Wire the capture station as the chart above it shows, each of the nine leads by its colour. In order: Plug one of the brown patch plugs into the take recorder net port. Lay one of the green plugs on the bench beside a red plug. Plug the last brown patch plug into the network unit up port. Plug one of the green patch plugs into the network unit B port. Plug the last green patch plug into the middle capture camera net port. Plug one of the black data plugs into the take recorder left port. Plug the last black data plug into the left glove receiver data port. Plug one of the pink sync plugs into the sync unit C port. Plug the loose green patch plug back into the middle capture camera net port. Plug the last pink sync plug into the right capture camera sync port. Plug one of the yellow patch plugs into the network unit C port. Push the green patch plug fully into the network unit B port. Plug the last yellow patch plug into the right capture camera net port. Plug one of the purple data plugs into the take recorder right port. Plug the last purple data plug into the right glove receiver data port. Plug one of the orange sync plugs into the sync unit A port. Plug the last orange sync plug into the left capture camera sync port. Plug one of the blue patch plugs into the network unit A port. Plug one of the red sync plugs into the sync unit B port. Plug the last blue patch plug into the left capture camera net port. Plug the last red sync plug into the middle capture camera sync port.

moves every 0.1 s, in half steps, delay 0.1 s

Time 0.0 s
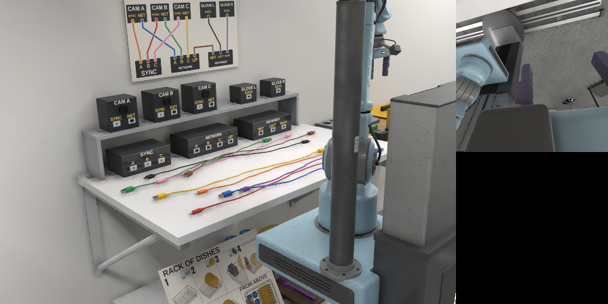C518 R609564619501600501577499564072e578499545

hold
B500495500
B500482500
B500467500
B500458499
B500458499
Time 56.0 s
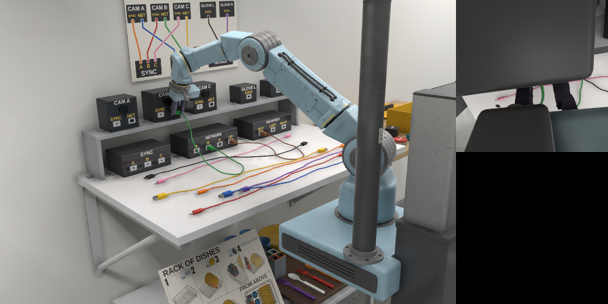C518 R448593655473591533577500564022e520535582

R557490447500522500500
R581498447500530500500
R596506460500534498500
R600514490500534498500
R603520514500532498500
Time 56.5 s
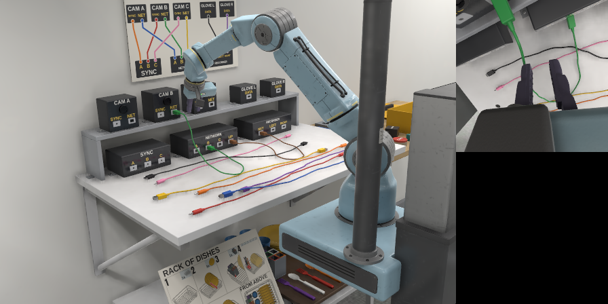C518 R465590643480590538589500546022e528520567

R600524534500532500500
R595528544500530500500
R593528549500528498500
R593526551500528498500
R593528551500528500500
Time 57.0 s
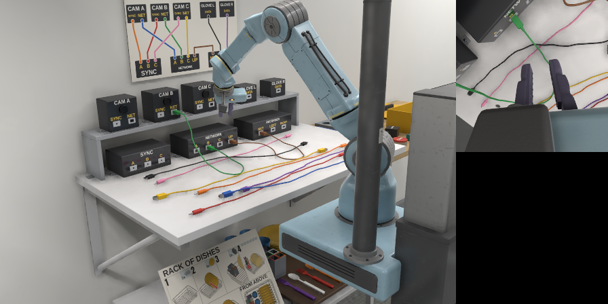C518 R492597651492590542598500518022e534515567

R591528549500528500500
R593526549500528500500
R591526549500528500500
R591528549500528500500
R591528549500528498500
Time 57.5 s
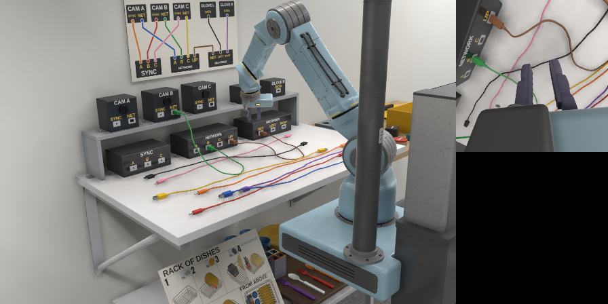C518 R518604664503591542600500491022e537517575

R591526549500528498500
R591526549500528500500
R591526549500528500500
R593528549500528500500
R589530547500528500500
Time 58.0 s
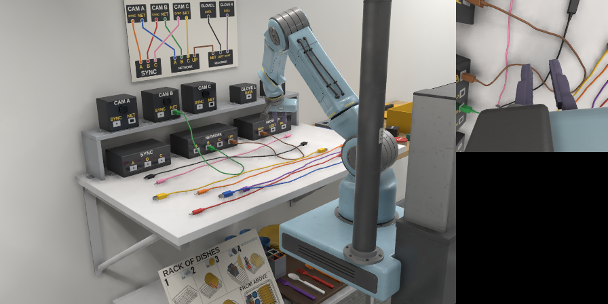C518 R543612678515591539594500465022e540523588

R587534545500528500500
R570546536500526500500
R554558527500522500500
R529554514500514500500
R510540505502508500500
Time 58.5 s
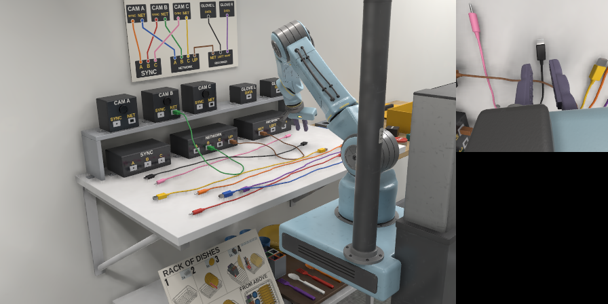C518 R564624688524591534582500443022e543533603

R502520500
hold
hold
hold
R498512500500504498500
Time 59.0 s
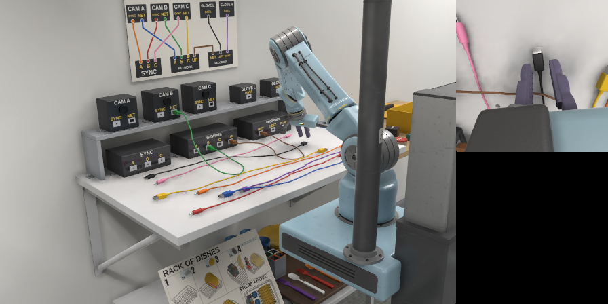C518 R566629689525591534580500440022e542536605

R498524500500506498500
R496528500500504500500
R500524500
R500522500
R500518500
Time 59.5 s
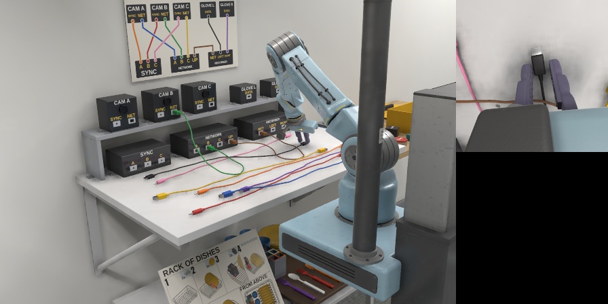C518 R565635689527591533578500438022e540540607

hold
R500502500
R500502500500502500478
hold
hold
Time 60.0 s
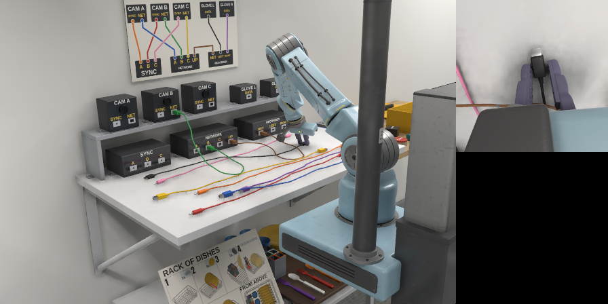C518 R565637689527590533578500437016e539541608

hold
hold
hold
R500500500498498500500
R498490500498494500500
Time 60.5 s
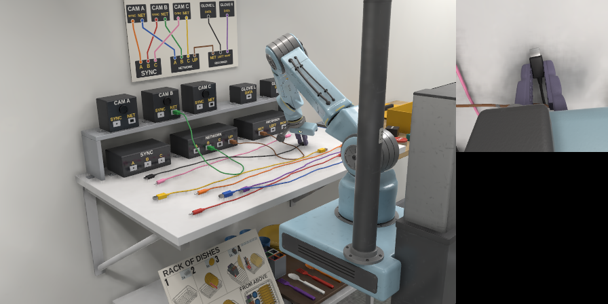C518 R565637689527590533578500437014e539541608

R498478502500490500500
R498472504500480500500
R496474506500472500500
R496476506500466502500
R494476506500464502500
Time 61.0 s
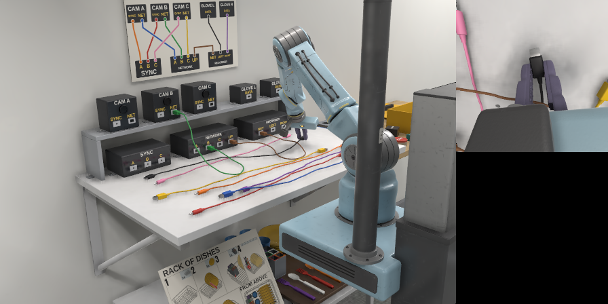C518 R565631690521591537588499452014e544536606

R494476508500462500500
R491480511500462500500
R489488517500462500500
R485496523500462502500
R483502523500464502500
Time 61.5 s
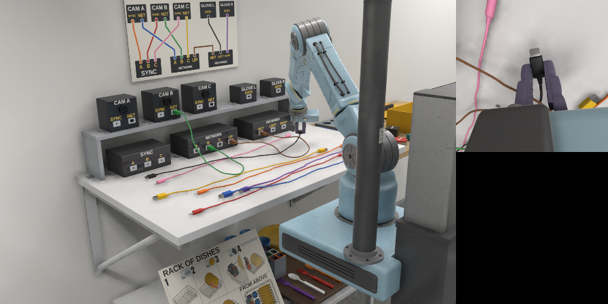C518 R562626693506591542599499486014e558529607

R485500523500464502500
R485500523500462500500
R485500525500462500500
R483500523500462502500
R485500523500464502500
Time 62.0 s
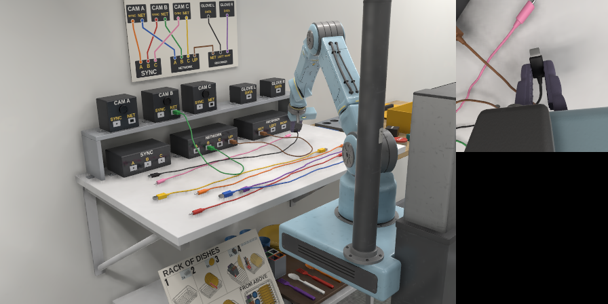C518 R558626700491591541598499522014e571531613

R485500523500464500500
R483500523500462500500
R483500523500462502500
R482504527500464502500
R470514538500472500500
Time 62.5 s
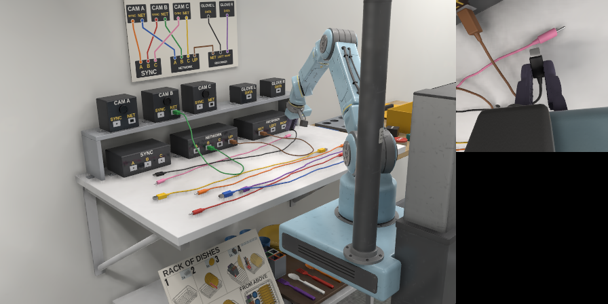C518 R554626706477591535584500554014e582538619

R459524549500482500500
R461524544
R474516532
R487506517
R494504506
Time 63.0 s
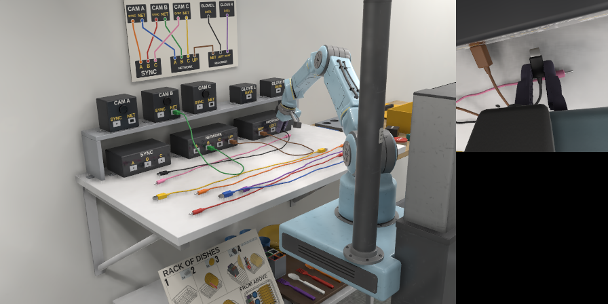C518 R545631716474591532577500564014e579551628

hold
R500498500500498500500
R500500500
hold
hold
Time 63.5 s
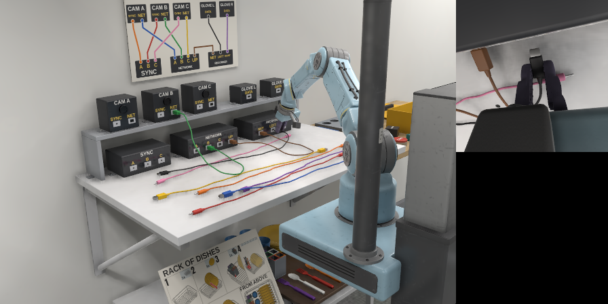C518 R545631717473591532577500564014e579552628

hold
hold
R496498504
R494498506
R494500506
R494500506
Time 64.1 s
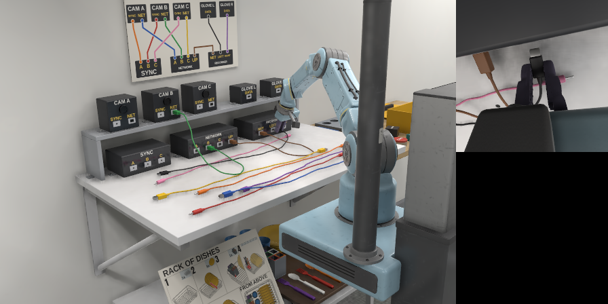C518 R544631718473591532577500564014e578553629

R492500506
R492500506
R494500506
R494500508
R492500508
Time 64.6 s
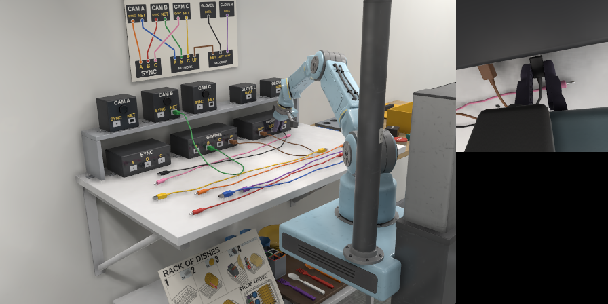C518 R543631719473591532577500564014e577555630

R492500508
R491500511
R489500513
R487500513
R489500511
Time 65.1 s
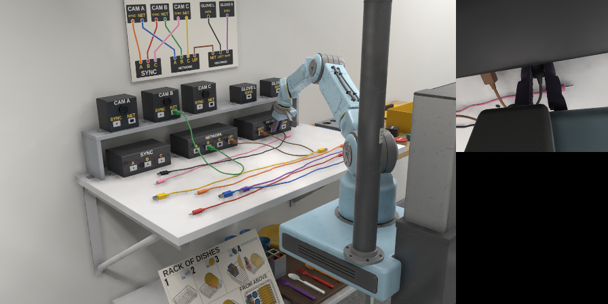C518 R542631721474591532577500564014e575558630

hold
hold
R492500504
R496500502504500502510
R496500502502500502507
hold
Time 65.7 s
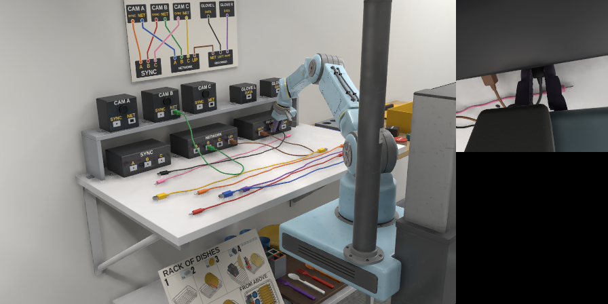C518 R542631721474591532577500564015e575558630

hold
R500496498
R502480494
R507462486500498500500
R522444469500494500500
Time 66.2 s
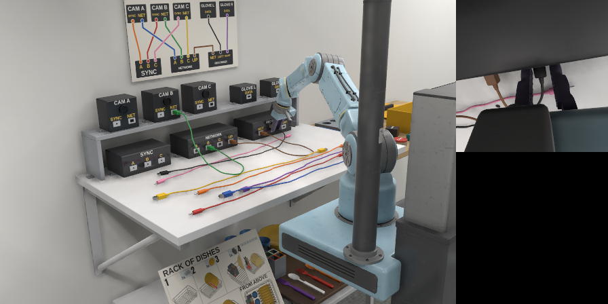C518 R541629721473591532577500564022e575556630

R537434454500488500500
R549426443500486500500
R548426439500484500509
R542424431500482500500
R528426426498482500500
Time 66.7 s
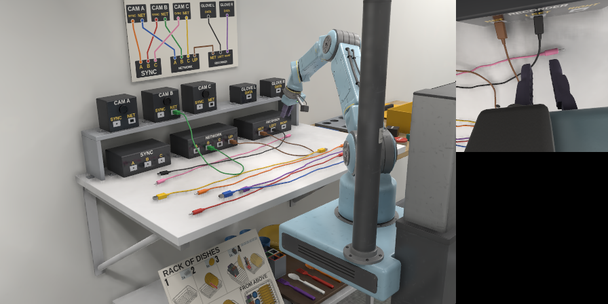C518 R551611708470591530570499571023e586537619

R491440418498480500500
R457460416498478500500
R429480422500478500500
R416494431500480500500
R410500435498482500500
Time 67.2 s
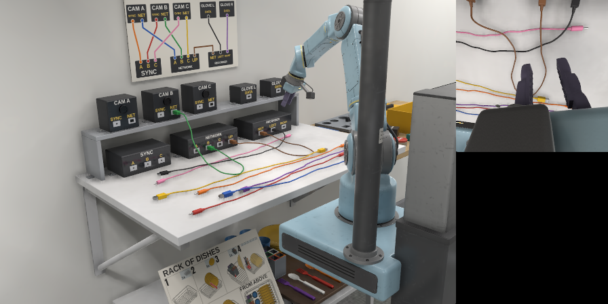C518 R548598689466591524557499582031e589521604

R408502435498484500500
R406502435500484500500
R406502435500482500500
R410502437500482500500
R410502435500484500500
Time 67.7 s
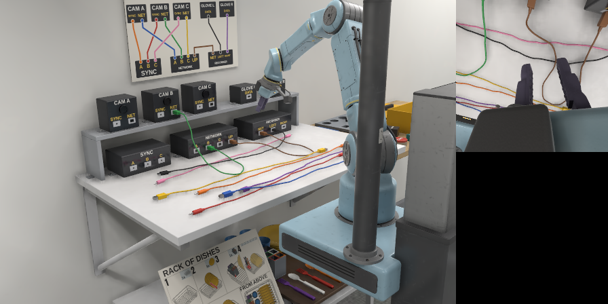C518 R520598669462591518541500591031e579517598

R408502435500484500500
R410502437500484500500
R408504435498484500500
R408502435500484500500
R408502435500482500500
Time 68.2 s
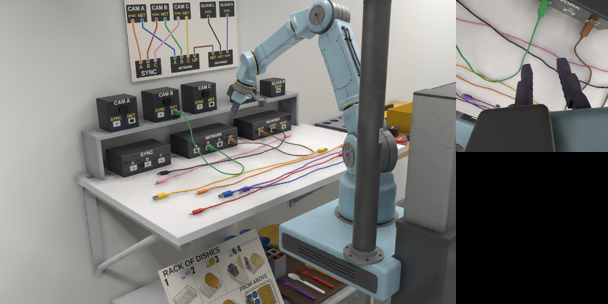C518 R494599652460591511527500596031e567516595

R410502437500482500500
R410502437500484500500
R408502435500484500500
R408506435500484500500
R408512437500482500500
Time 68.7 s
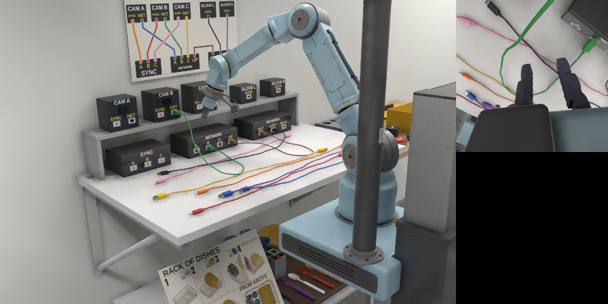C518 R469599635459591505511500599031e553519593

R412524437500482502500
R418540441500482502500
R429560450500482500500
R444578461500484500500
R464588474500488500500
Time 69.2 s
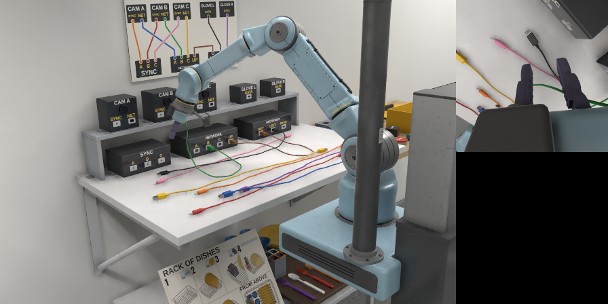C518 R445608619458591497493500600031e536529593

R481588485500492500500
R494568494500494502500
R500546498
R502522500
hold
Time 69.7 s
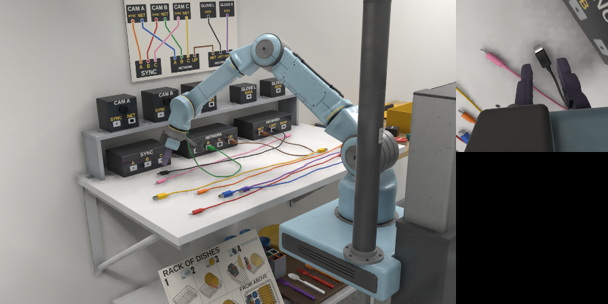C518 R440628615458591494485500599031e528540597

hold
R500500500
R500502500500498500497
R500508502500494500500
R498516504500492500500
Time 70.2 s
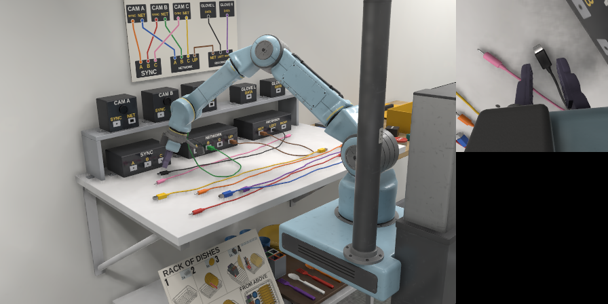C518 R440630615458591494484500599028e528540598

R498524504498492500500
R500528502498494500500
R500524502500496500500
R500520498
hold
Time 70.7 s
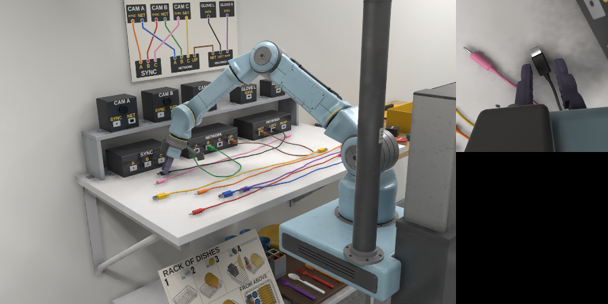C518 R440636616459591491479500598028e527545601

R500502500
R498502500500500500472
hold
hold
R500502498
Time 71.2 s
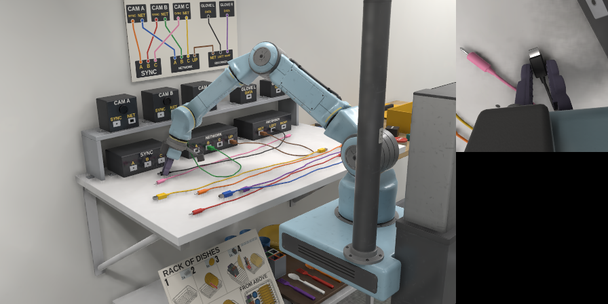C518 R440636616459591491479500598018e526545602

hold
hold
R506494500
R516480499500504500500
R538468502500510500500
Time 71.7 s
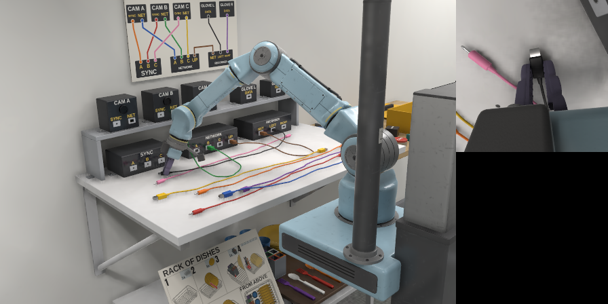C518 R441636615459591491479500598014e527545602

R568464504500514498500
R589466507500516500500
R601470506500518500500
R605474506498520500500
R607478506500520498500
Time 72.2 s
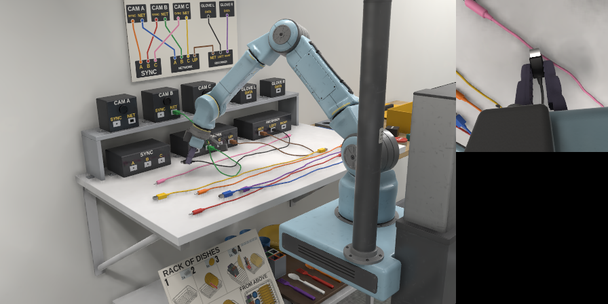C518 R462627616458591498494500600014e541530598

R607480506500520498500
R607480506500520500500
R607480506500518500500
R607480506500518500500
R605480508500520500500
